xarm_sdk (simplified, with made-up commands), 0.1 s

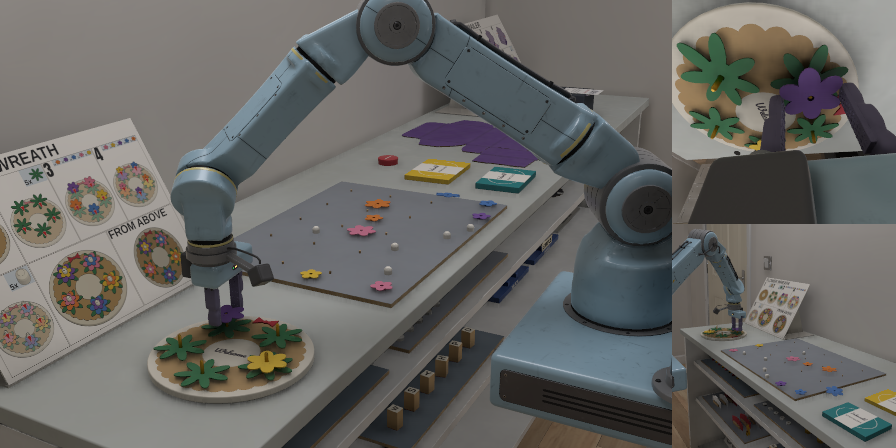R 555 313 46, 0 0 -100, 11 -99 0, 49. Base. Camera -142 1138 563, 48 -81 -34, -86 -51 -3
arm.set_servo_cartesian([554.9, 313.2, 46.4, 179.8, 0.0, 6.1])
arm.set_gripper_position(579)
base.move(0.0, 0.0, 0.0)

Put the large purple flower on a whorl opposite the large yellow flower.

arm.set_servo_cartesian([554.9, 313.2, 36.4, 179.8, -0.1, 6.1])
arm.set_gripper_position(468)
